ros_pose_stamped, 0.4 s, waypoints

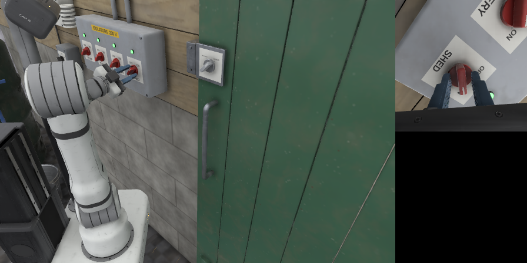R 111 419 1230, 62 78 8, -59 40 71, 30. Camera 325 -530 1579, 4 84 -55, 100 -4 1
pose: {position: {x: 0.1110, y: 0.4195, z: 1.2295}, orientation: {x: -0.037, y: 0.678, z: 0.548, w: 0.490}}
gripper: {position: 0.0298}

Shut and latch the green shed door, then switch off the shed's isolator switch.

pose: {position: {x: 0.1126, y: 0.4208, z: 1.2297}, orientation: {x: -0.032, y: 0.669, z: 0.551, w: 0.497}}
gripper: {position: 0.0000}
